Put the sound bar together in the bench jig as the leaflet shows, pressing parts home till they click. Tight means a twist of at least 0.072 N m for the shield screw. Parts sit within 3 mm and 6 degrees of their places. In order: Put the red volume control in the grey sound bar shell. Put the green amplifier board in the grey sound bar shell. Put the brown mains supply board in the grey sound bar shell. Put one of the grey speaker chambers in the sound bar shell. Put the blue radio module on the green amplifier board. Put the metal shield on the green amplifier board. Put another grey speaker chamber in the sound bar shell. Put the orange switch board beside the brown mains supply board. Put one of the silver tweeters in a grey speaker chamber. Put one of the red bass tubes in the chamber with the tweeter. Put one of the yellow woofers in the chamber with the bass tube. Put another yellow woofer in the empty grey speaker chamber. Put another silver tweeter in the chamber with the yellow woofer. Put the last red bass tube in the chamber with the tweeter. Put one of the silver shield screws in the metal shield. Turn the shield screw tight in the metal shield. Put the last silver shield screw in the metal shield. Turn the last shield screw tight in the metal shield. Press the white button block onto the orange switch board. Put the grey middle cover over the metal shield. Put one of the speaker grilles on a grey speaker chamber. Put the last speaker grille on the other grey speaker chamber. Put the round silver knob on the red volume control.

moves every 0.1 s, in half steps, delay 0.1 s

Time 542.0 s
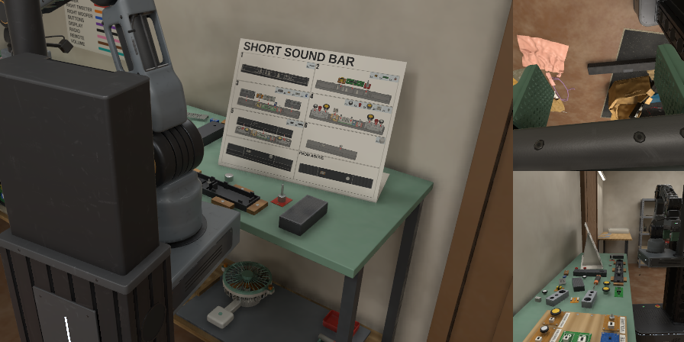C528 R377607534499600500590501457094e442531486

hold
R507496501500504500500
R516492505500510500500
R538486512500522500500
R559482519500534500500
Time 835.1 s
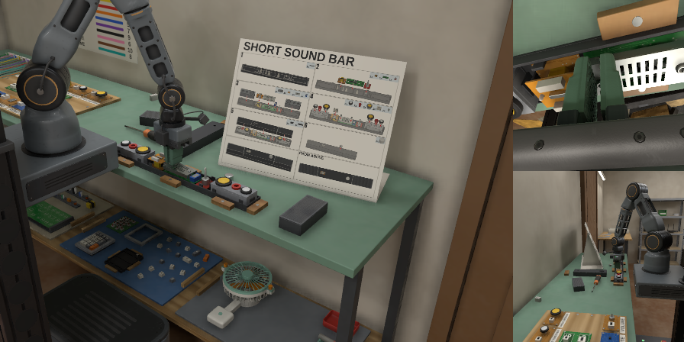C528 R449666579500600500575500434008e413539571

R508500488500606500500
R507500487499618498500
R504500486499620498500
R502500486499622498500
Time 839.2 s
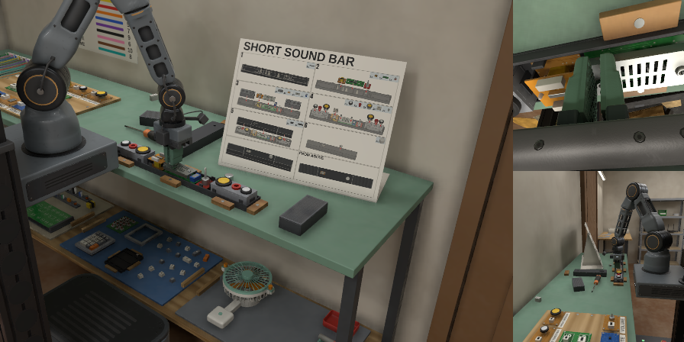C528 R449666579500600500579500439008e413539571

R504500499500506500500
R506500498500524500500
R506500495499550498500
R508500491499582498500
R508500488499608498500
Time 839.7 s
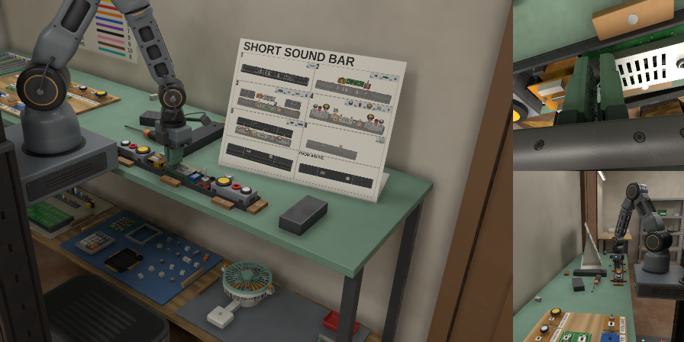C528 R449666579500600500572500430008e414539571

R507500487500618500500
R504500486500620500500
R502500486499622498500
R497500487499622498500
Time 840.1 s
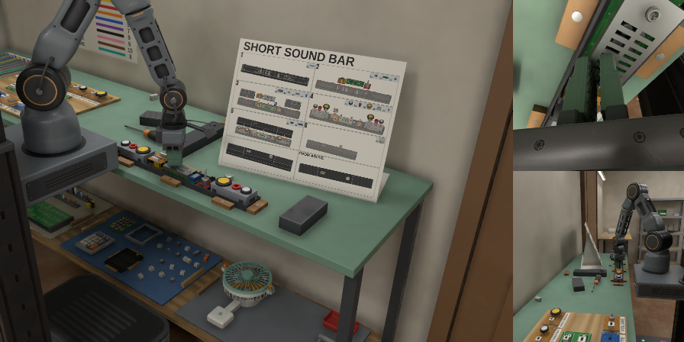C528 R450666576499600501492501400008e414540569

R494500487499622498500
R493500488499620498500
R491500492500618500500
R491500495500620500500
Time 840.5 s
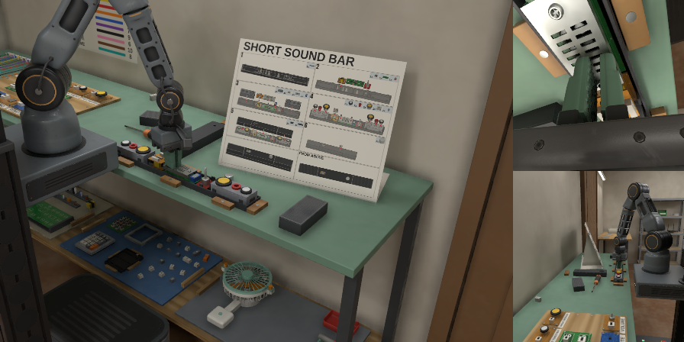C528 R449666574500600500424500435008e413539568

R489500499500620500500
R490500500497616500500
R491500502498594501500
R496500501500568500504
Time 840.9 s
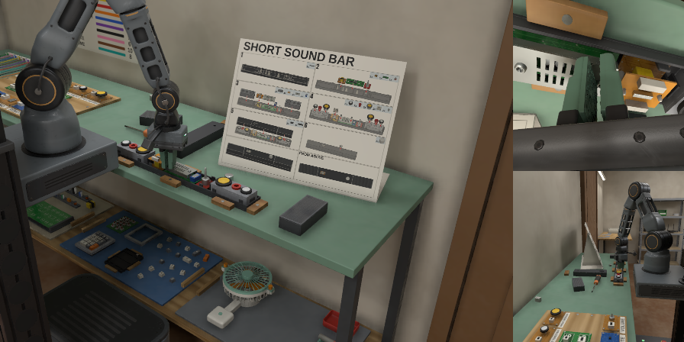C528 R446666573500600500404500526008e412538568

R498500501500538500500
hold
hold
hold
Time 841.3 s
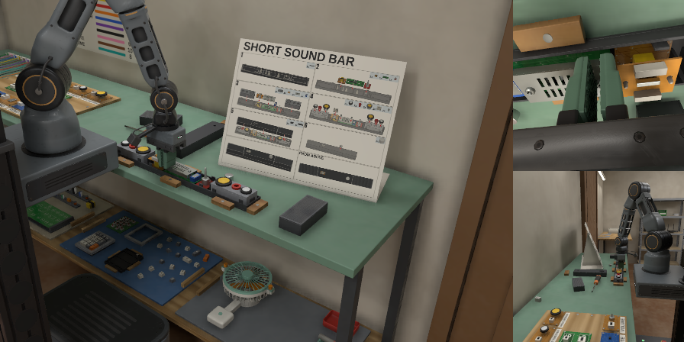C528 R445666574500600500417500556008e412538568

hold
R500500500500496500500
R502500496500476500500
R505500493500450500500
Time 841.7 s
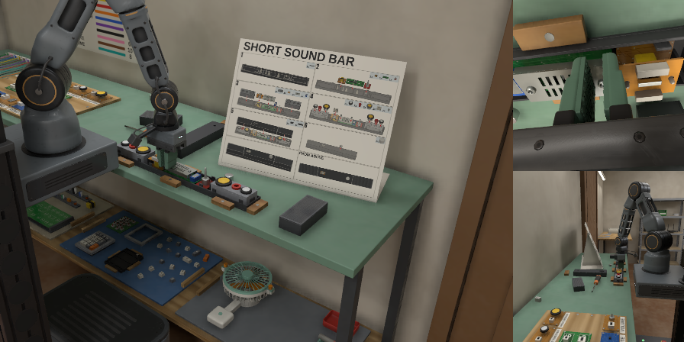C528 R445666573500600500415500553012e412538568

R511500494500420500500
R513500494500396500500
R516500498502384499500
R516500500502380499500
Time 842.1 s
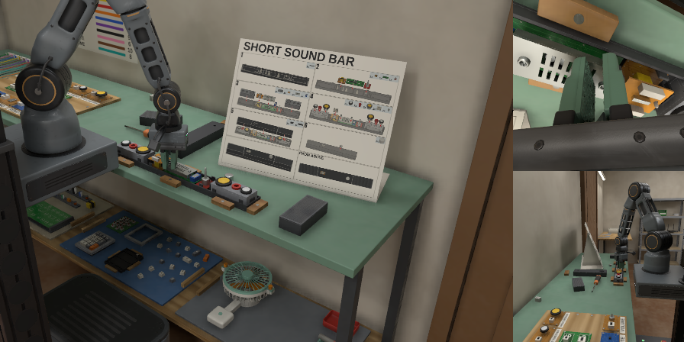C528 R447666572500600500400500492012e413539568

R515500506500380500500
R513500510500382500500
R510500513500382500500
R507500515500382500500
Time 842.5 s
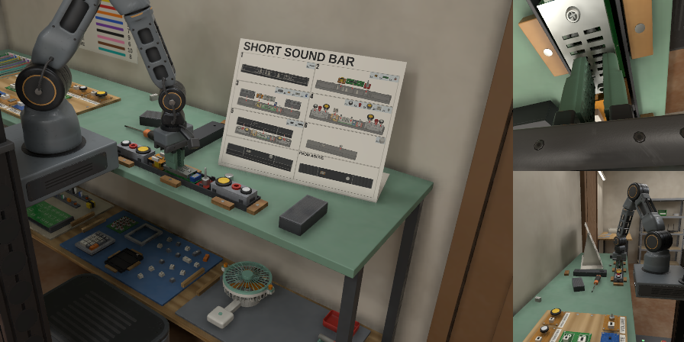C528 R450666574500600501443501418012e414539568

R502500516500380500500
R500500516500382500500
R496498514500382500500
R492500512500386500500
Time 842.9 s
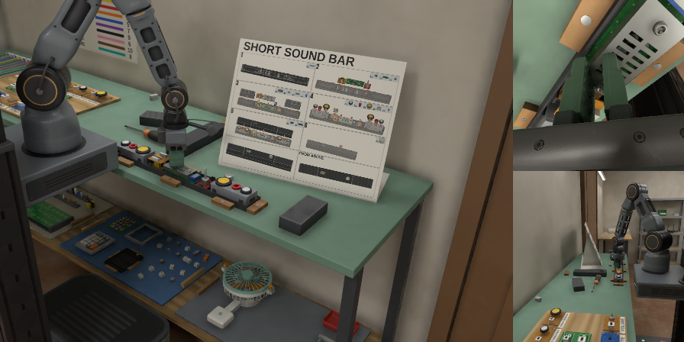C528 R451666577500600500527500404012e414540570

R491500507500406500500
R492500503500432500497
R496500501500464500497
R500500500500488500500
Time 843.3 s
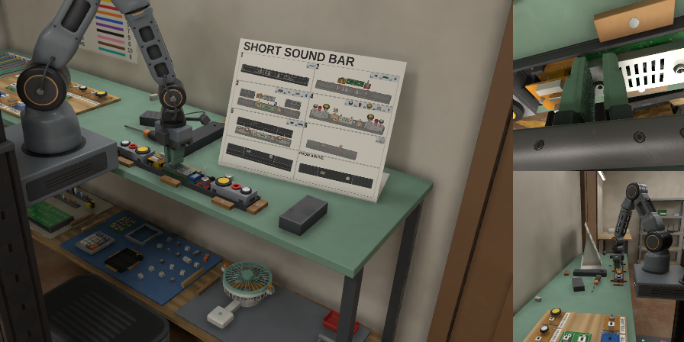C528 R449666579500600500576500435012e414539571

R502500499500498500497
hold
R503500498502500499497
hold
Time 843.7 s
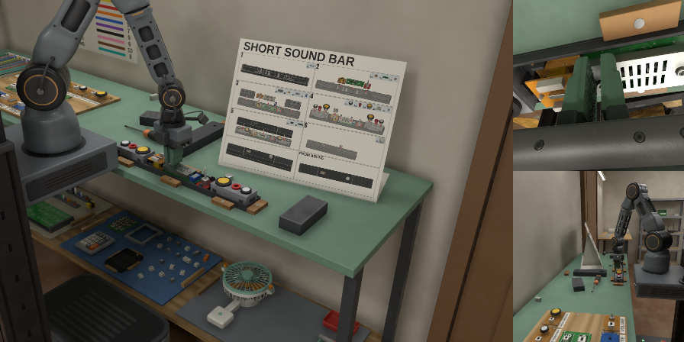C528 R449666579500600500579500439009e414539571

R503500498499500498500
R503500498499504498500
R505500496499524498500
R508500494500550500500
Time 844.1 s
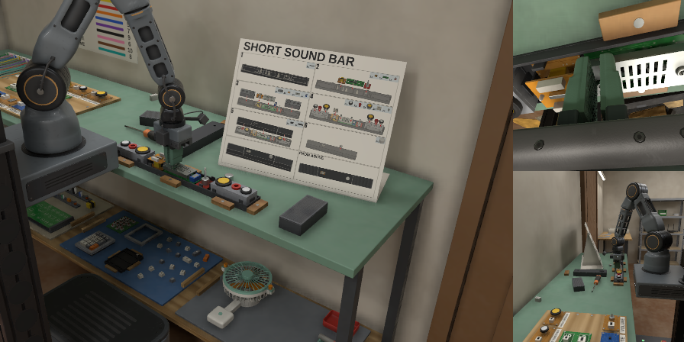C528 R449666579500600501577500437008e413539571

R508500491500582500500
R508500488499606498500
R506500485499618498500
R503500485499620498500
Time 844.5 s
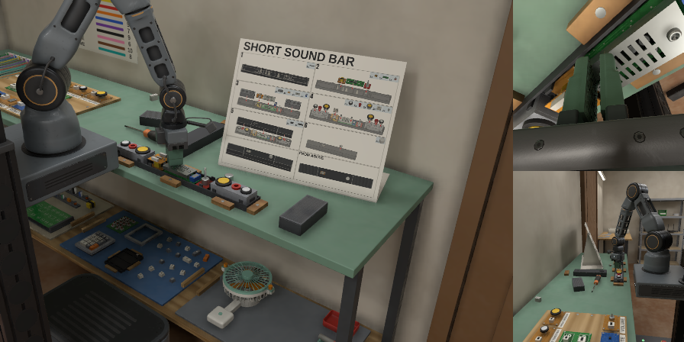C528 R450666577500600501525501403008e414540570

R500500484498620501500
R497500487500620500500
R494500489499620498500
R493498491499620498500
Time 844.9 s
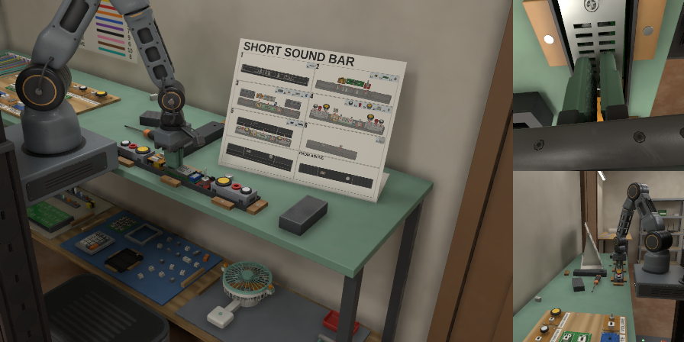C528 R450666574500600501450501414008e414539568

R489500493500618500500
R489500496500618500500
R489500499500620500500
R490498500500616500500
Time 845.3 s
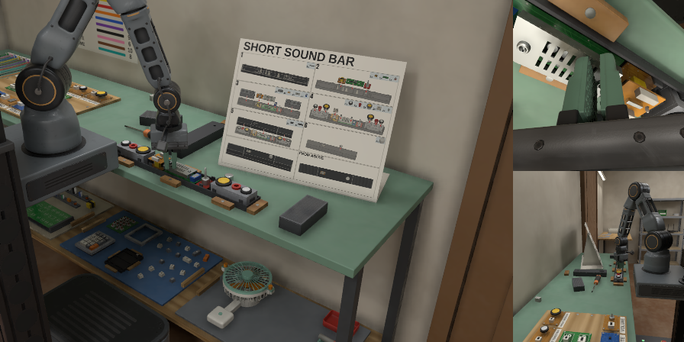C528 R447666573501600500400501494008e413539568

R491498502500594500500
R497498502500568500504
R498498501500538500500
hold
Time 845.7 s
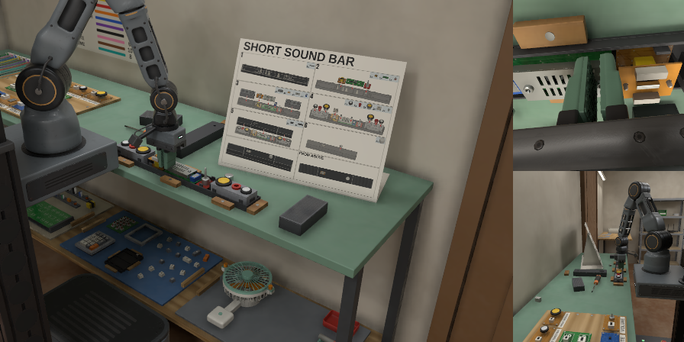C528 R445666573500600500416500554008e412538568

hold
hold
hold
R503502498500476500500
R506502495500448500500
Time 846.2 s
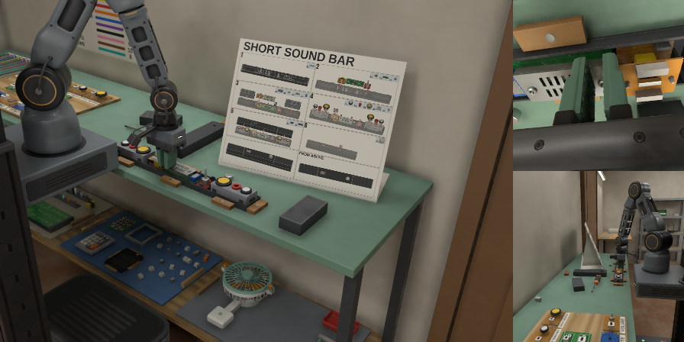C528 R445666573500600500417500556012e412538568

R509500493500418500500
R512500493500394500500
R516500498500384500500
R517500502500382500500
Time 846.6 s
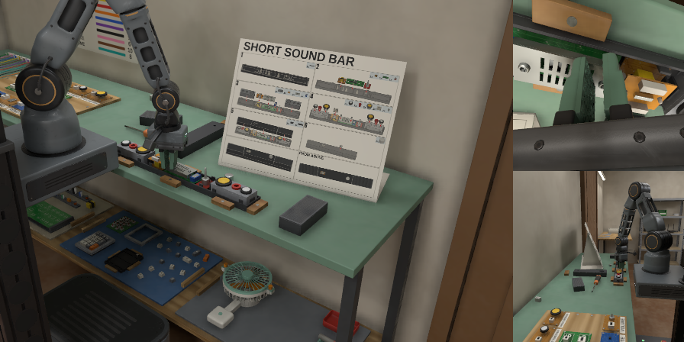C528 R447666572500600500401500513012e413538567

R515500506500380500500
R512500508500380500500
R510500513500382500500
R507500515500382500500
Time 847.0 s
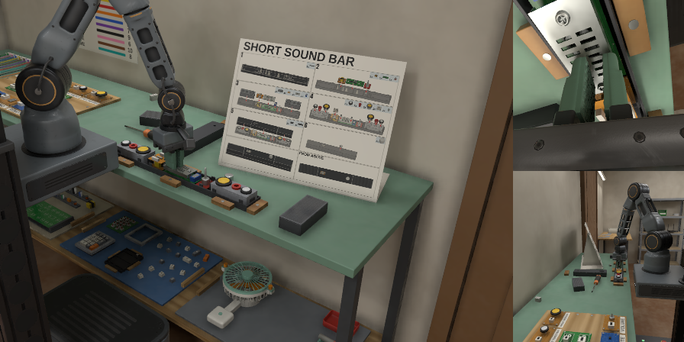C528 R450666573500600500435500424012e414539568

R502500516500382500500
R500500516500382500500
R496500514500382500500
R492500512500384500500
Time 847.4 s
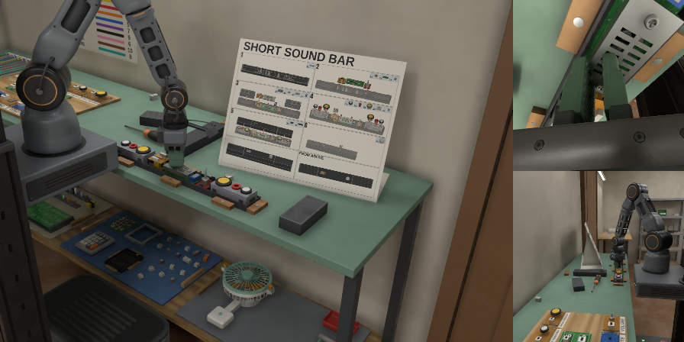C528 R451666577500600500516500401012e414540570

R491500507500406500500
R492500503500434500497
R496500501500464500497
R500500500500486500500
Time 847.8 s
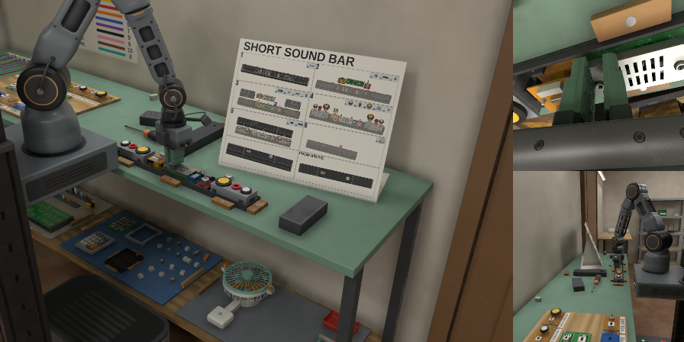C528 R449666579500600500575500434012e414539571

R502500499500498500497
R503500498502500499497
hold
R505500496499504498500
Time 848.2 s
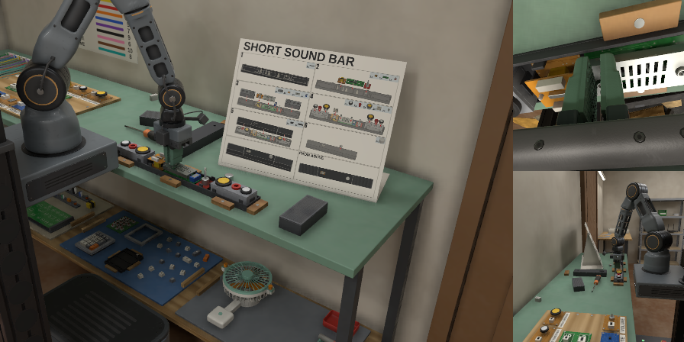C528 R449666579500600500579500439008e413539571

R506500495499524498500
R508500494500550500500
R508500491500582500500
R508500488499606498500
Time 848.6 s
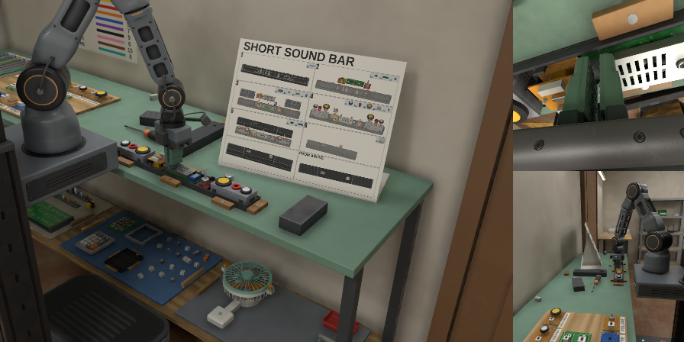C528 R449666578500600501567500426007e414539571

R506500485499618498500
R503500485500620500500
R500500484500622500500
R499500486498622501500
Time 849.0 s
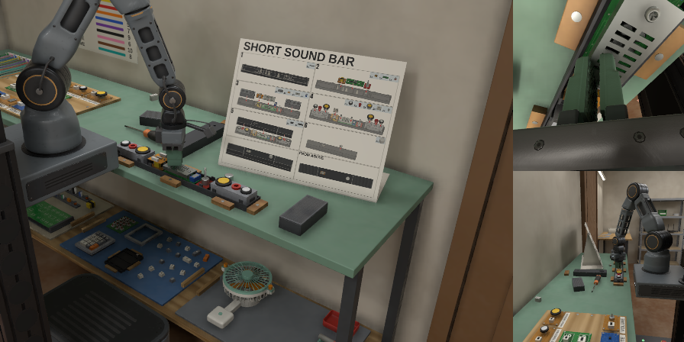C528 R450666576500600501492501400007e414539569

R496500488498620501500
R494500489499620498500
R491500492499622498500
R491500495500622500500
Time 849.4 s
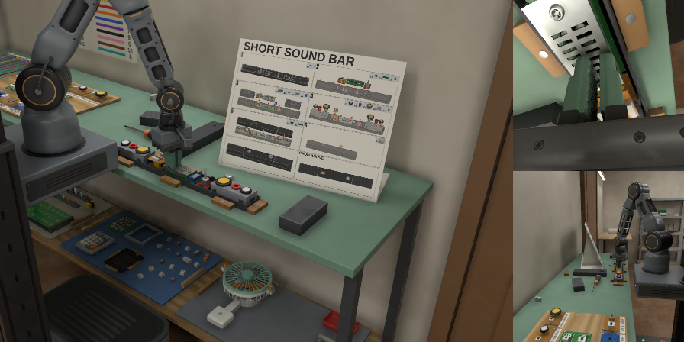C528 R449666573500600500418500442007e413539568

R490500497500620500500
R490500500499616498500
R493500501499596498500
R497500502500570500505
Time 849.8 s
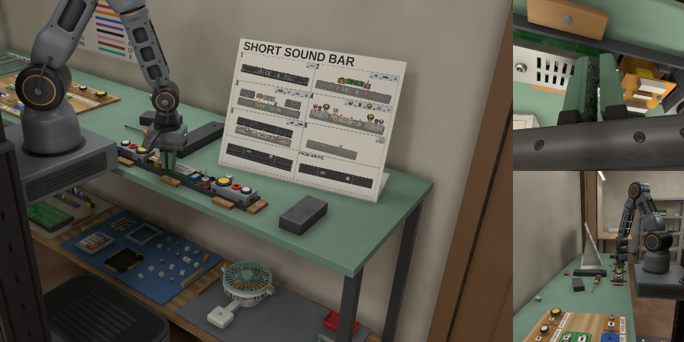C528 R446666573500600500403500525007e412538568

R500500500500538500500
R503500500500514500500
hold
hold
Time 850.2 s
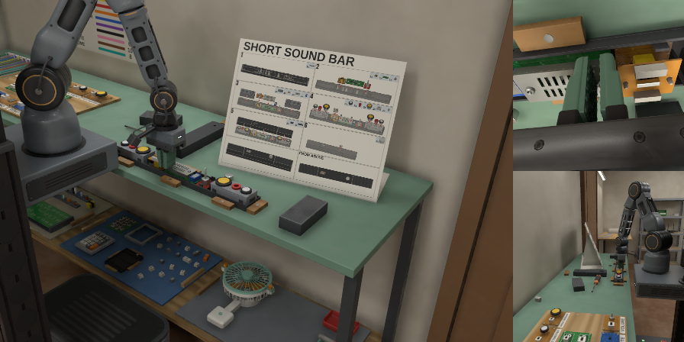C528 R445666573500600500416500554008e412538568

hold
R502500499500498500500
R502500496500476500500
R505500493500450500500
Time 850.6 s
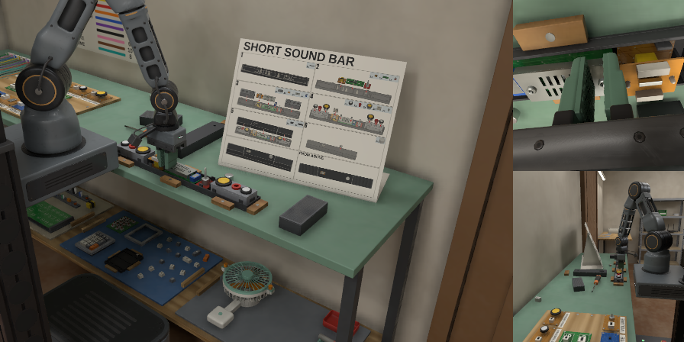C528 R445666573500600500415500553013e412538568

R509500493500420500500
R513500494500394500500
R516500498500384500500
R517500502499382498500
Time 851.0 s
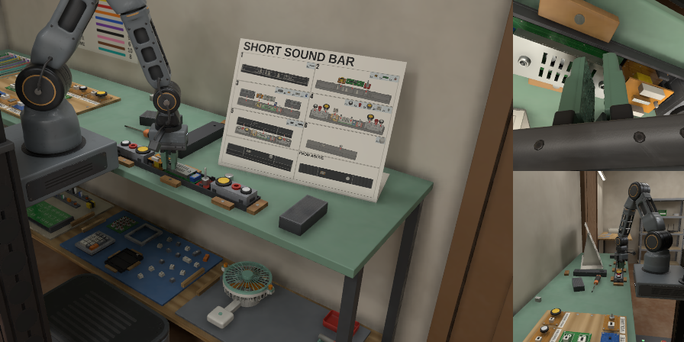C528 R447666572500600500400500502013e413539567

R515500506499380498500
R513500510500380500500
R510500513501380502500
R507500515500380500500
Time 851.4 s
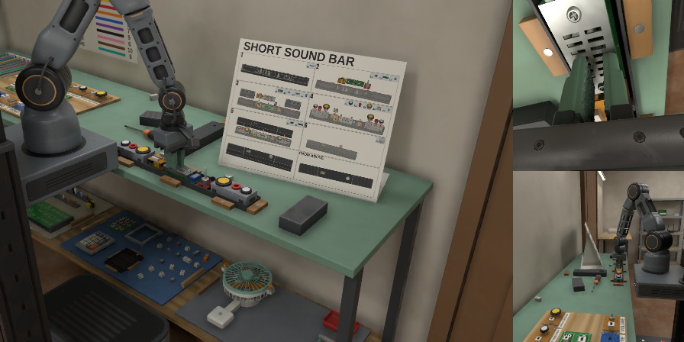C528 R451666574500600500444500417012e414539568

R500500516500380500500
R497500515500386500500
R496500511500406500500
R495500507500432500497
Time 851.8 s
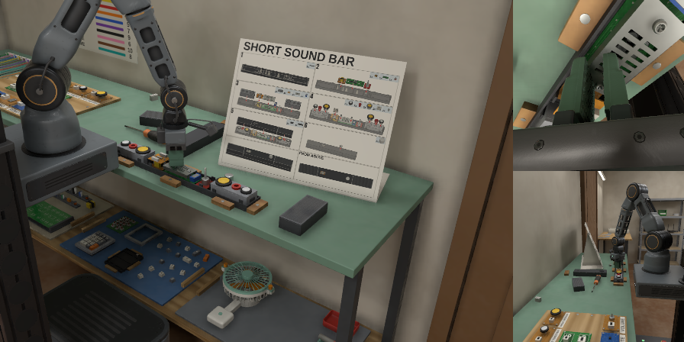C528 R451666577501600500525500403013e414540570

R495500504500464500500
R498500501500488500500
R500500500500498500497
R502500499500500500497
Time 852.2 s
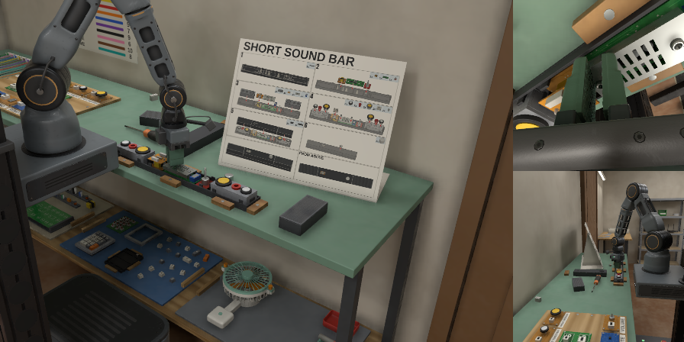C528 R450666578500600500547500412009e414540570

hold
R503498498500504500500
R503498495500520500497
R502498493500542500500
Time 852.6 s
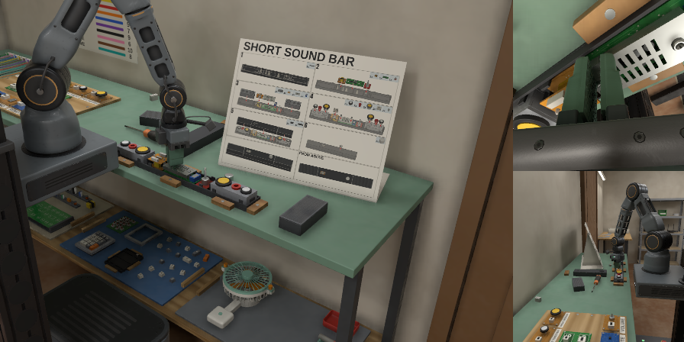C528 R450666578500600500546500411008e414540570

R503500490500570500500
R503500488500594500500
R500500487500604500500
R497500487499608498500
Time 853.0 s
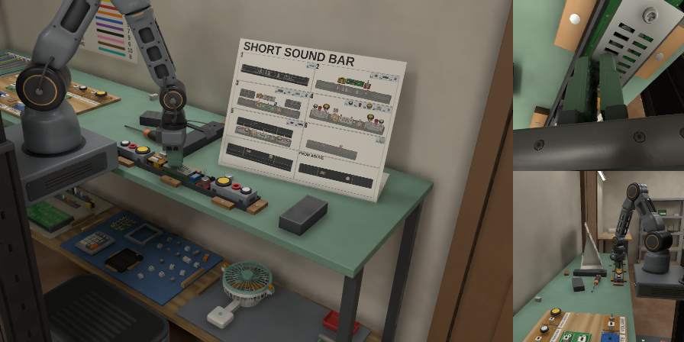C528 R450666576500600501491501400007e414540569

R496500488497608500500
R494500489498602501500
R495500494500582500500
R495500497500558500505
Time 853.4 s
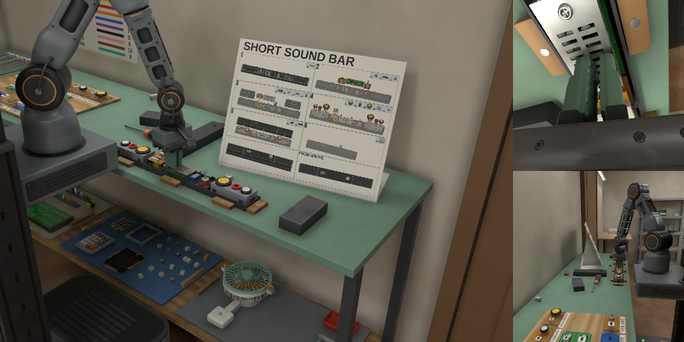C528 R449666573500600500430500428008e414539568

R497500500500530500500
R500500500500510500500
hold
hold
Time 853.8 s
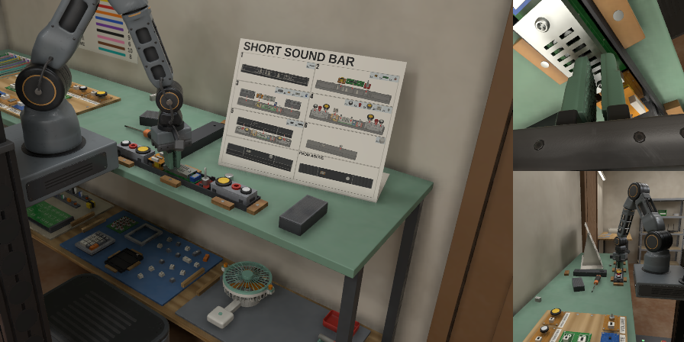C528 R449666573501600500414501450012e413539568

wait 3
R500498500
R500494500
R500488500
R498482501500500500510
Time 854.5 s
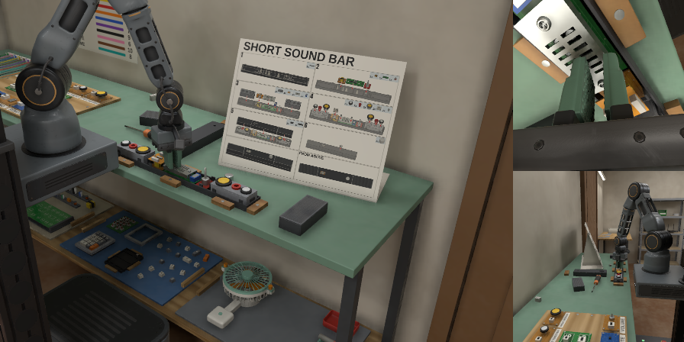C528 R449665573500600500414500449013e413539568

R498480501
R500480500
R500484500
R500490500
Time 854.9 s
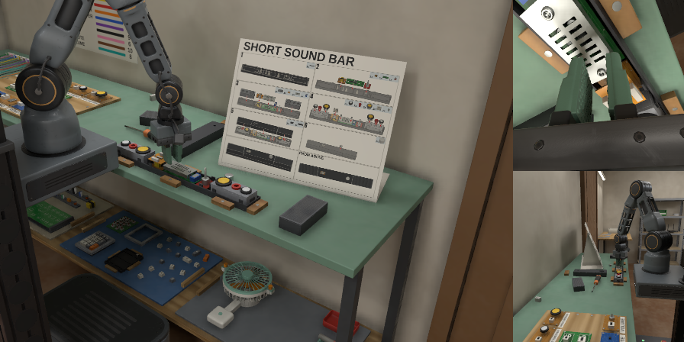C528 R449661573501600500414501449021e409537567

hold
R502498499
hold
hold
hold
